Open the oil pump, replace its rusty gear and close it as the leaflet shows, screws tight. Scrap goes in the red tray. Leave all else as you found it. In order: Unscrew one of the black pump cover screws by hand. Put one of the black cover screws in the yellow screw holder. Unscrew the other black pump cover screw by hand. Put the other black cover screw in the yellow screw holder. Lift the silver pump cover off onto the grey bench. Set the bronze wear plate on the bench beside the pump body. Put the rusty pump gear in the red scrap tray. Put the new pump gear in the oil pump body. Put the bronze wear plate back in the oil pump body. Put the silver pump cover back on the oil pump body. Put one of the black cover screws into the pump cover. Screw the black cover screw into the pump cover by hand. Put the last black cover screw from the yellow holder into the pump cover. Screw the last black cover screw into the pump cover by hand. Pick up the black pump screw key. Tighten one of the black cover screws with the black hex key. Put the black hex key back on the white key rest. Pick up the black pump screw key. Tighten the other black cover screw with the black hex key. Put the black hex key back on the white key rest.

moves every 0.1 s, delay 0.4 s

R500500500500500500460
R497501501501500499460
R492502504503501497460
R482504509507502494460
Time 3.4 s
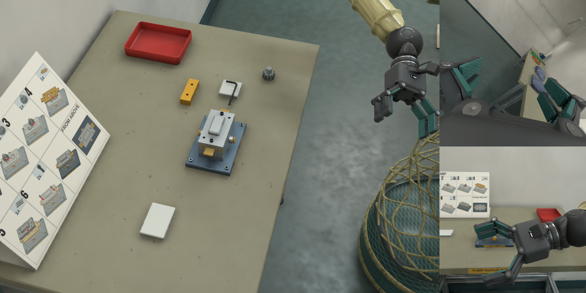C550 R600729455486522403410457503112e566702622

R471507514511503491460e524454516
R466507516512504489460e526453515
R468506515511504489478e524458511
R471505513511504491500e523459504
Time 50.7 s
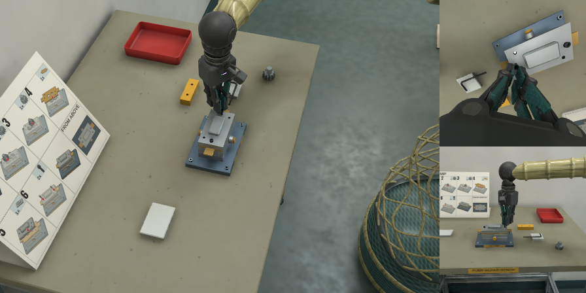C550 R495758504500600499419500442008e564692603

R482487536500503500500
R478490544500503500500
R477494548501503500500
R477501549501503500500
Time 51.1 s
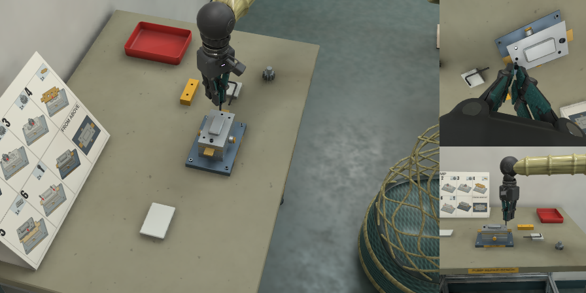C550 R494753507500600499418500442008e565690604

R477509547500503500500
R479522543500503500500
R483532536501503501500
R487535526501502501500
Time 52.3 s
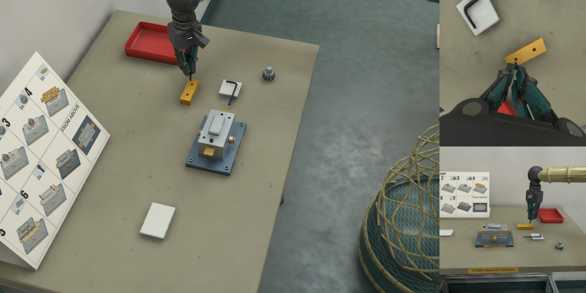C550 R473767549500600500413500451008e567700623

R500499499
hold
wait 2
R501499499
hold
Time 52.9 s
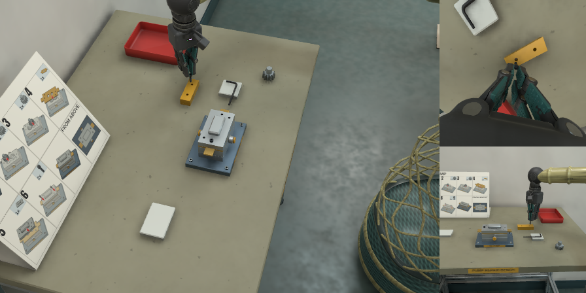C550 R473768549500600500413500451008e567701623

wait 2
R500500499
R501501497500499500500
R502501496
R503502497
R502503498
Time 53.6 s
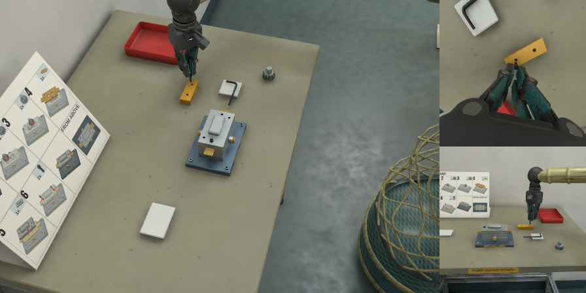C550 R473768549500600500413500451008e567701623

R501505499
R500505500
R500505500
R500505500
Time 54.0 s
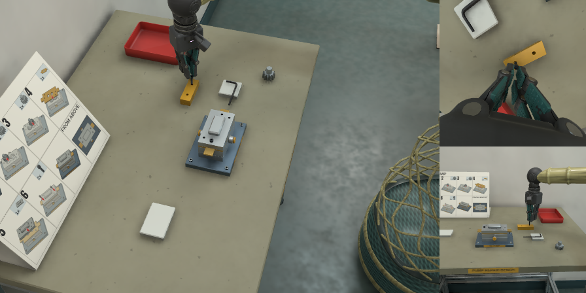C550 R474769548500600500413500450008e567701623

R500505500
R500505500
R501504499
R501503499
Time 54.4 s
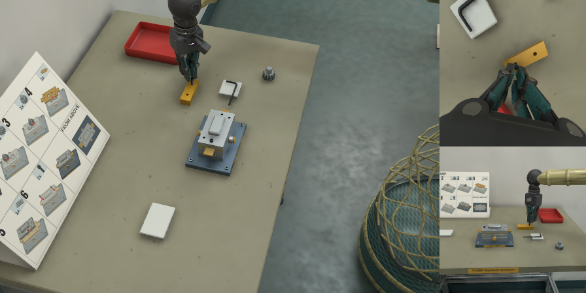C550 R474771548500600500413500451008e567702623

hold
R500500500
hold
hold
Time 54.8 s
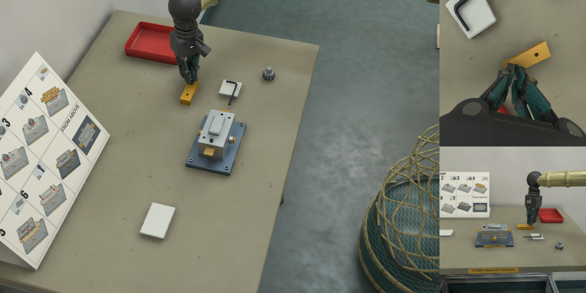C550 R474773548500600500413500451008e566703623

R500500500500500500510
R500500500500500500506
R500500499
hold
R500497499
R500494500
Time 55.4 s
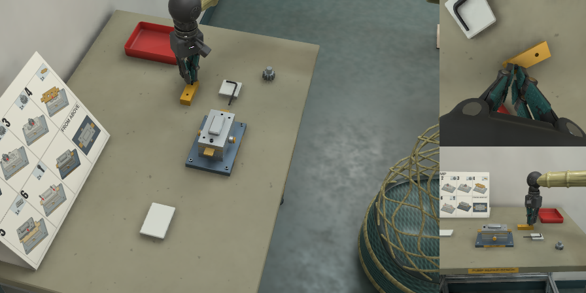C550 R474774548500600500413500451014e566703623

R502488495500503500516
R504481485500507500500
R506475471500512500500
R507473458500519500500
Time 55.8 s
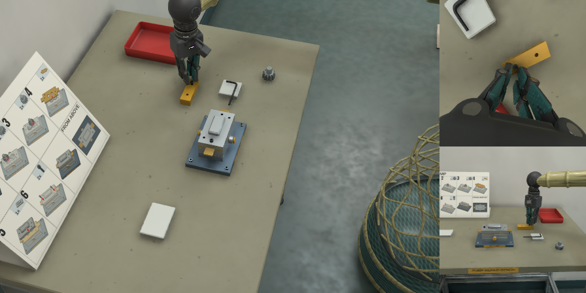C550 R474773548500600500413500451014e566703623

R509476448500524500500
R511484443500526500500
R511490442500526500500
R511491441500527500500
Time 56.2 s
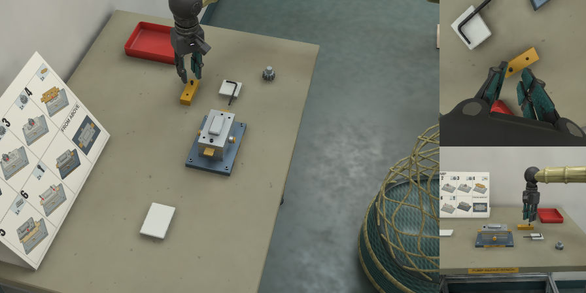C550 R475766541500600499408500460030e566699619

R511491440500528500500
R511490440500528500500
R511488441500527500500
R511486442500527501500
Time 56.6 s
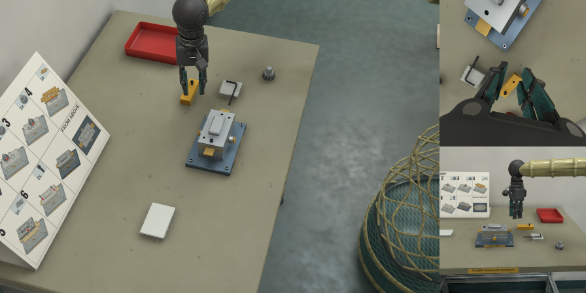C550 R480758518500600500400500497030e564692603

R510488447500524501500
R508493456500520500500
R505500471499514500500
R502507487
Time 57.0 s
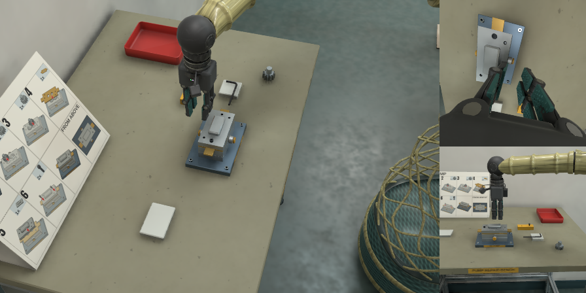C550 R484754492501600500407500538030e563688582

R501508498
R501506501500500500500
R500503500
hold
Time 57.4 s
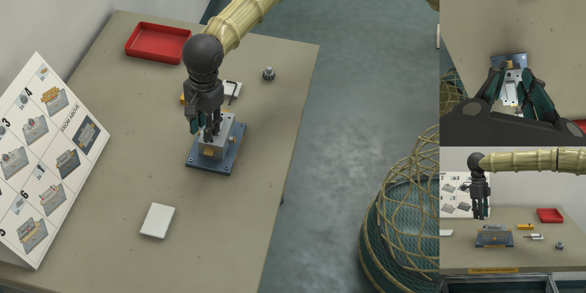C550 R488751473501600500423500564030e564687565

hold
hold
hold
R501506501500500501484
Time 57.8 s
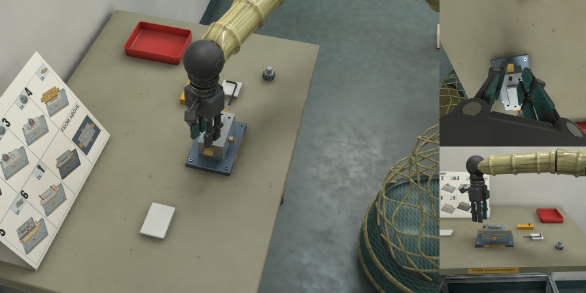C550 R488753472500600500424500565030e564688565

R501513502500501501500
R500516502499502500500
R500514501499505500500
R499511501500511500500
R498507502500517500500
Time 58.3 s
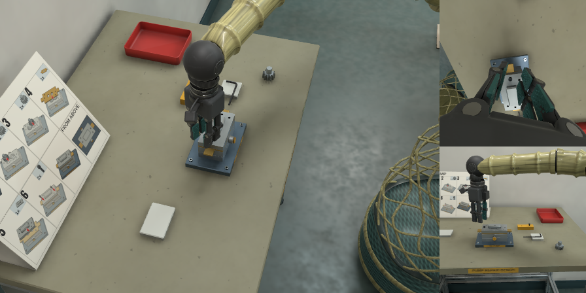C550 R488754472500600500424500565024e564688565

R497504504500525500500e503494498
R497502505500526500486
R501499500500498500500
R505499494500465500500
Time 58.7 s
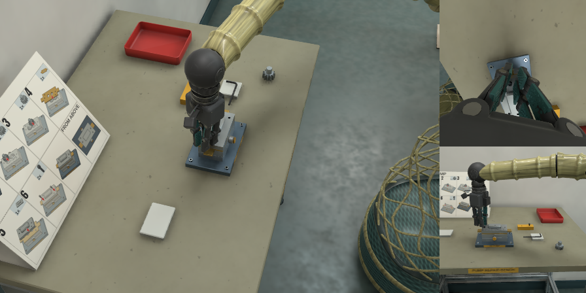C550 R488761473500600500430500571014e563690566

R507499494500449500500
R508499495500447500500
R509499496500446499500
R510499498500445499500
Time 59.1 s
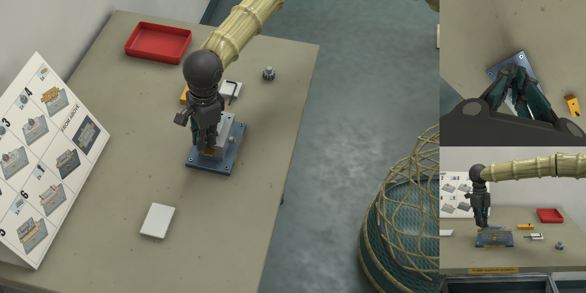C550 R487762474500600500447500585009e563689566

R511499500500445499500
R510499502500446499500e495513513
R507499502500464499514e499502506
R500500500500506499500e509476489
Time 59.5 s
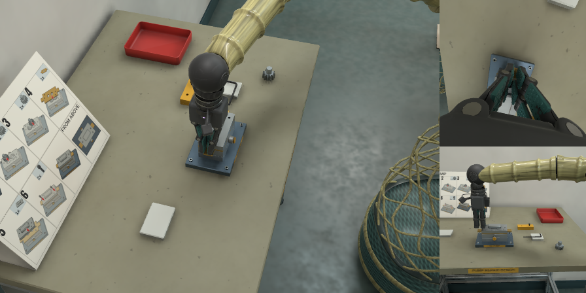C550 R490762471499600500402499522008e562693568

R494500498500541499506e511472480
R490499497500555499500e508483482
R489500501500557500500
R490499504500557501500
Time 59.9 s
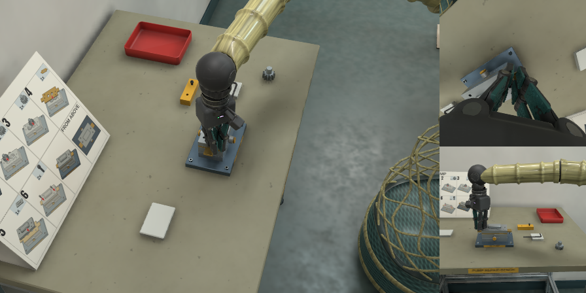C550 R494762472499600499413499452008e560696572

R492499504500556501500
R493500505500556500500
R494500507500551500486
R498499503500513501500e503494499
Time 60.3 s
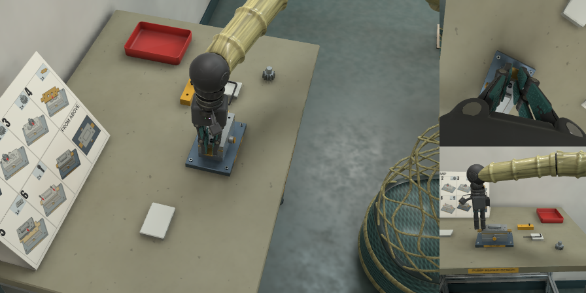C550 R490762472500600500402500521014e564687565

R504499495500470500500
R507499494500449500500
R509499494500443500500
R510499496500443499500
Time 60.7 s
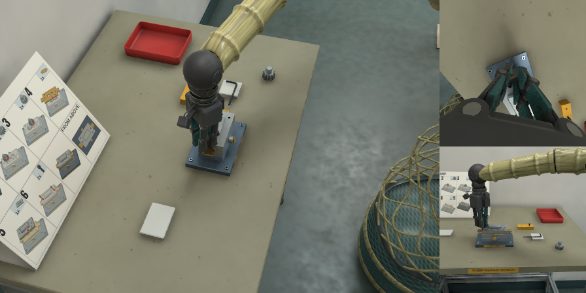C550 R487762474500600500449500586013e566684562

R510499498500444499500e496508511
R511499501500444499500e496507512
R511499503500444499500e495509514
R506499502500469498513e497506507
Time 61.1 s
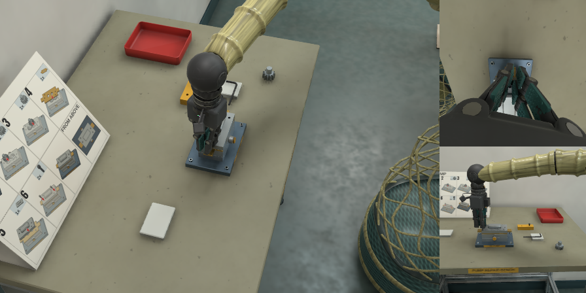C550 R490762472499600500409499540009e565686564

R498499499500514498500
R493500498500546499505
R491501498500556500500
R490500501500557500500
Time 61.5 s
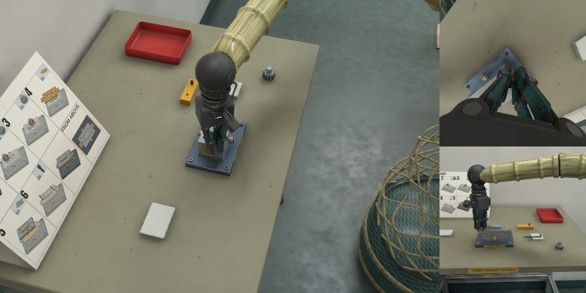C550 R494762472499600500409499458009e563690570

R491499503500556500500
R491499505500556500500e506489490
R493500506500556500500e507487491
R495499506500545501486
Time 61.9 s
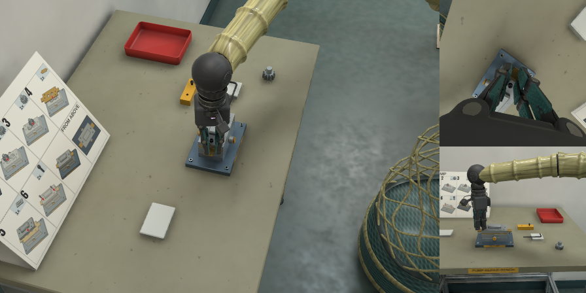C550 R491762471500600500400500505014e564688566

R500499501500504501500
R504500495500464500500
R507500493500446500500
R509500494500443500500
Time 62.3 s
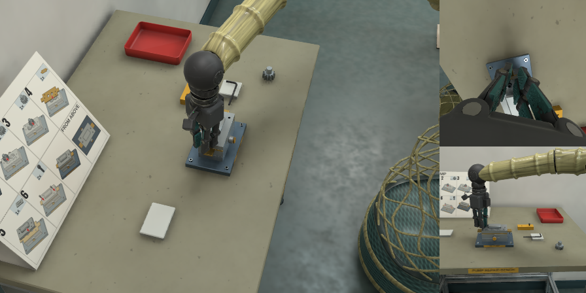C550 R488762473500600500437500578014e566684562

R510500496500443500500
R510500498500444499500e496508511
R510500501500444498500e496508512
R510500502500445498500e496510514
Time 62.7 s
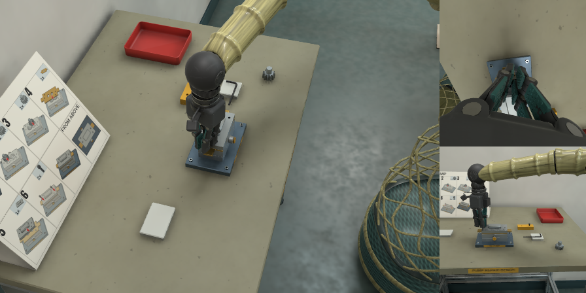C550 R489762472500600500417500556008e565686563

R508500502500461499500e497507510
R504500501500483499500
hold
hold
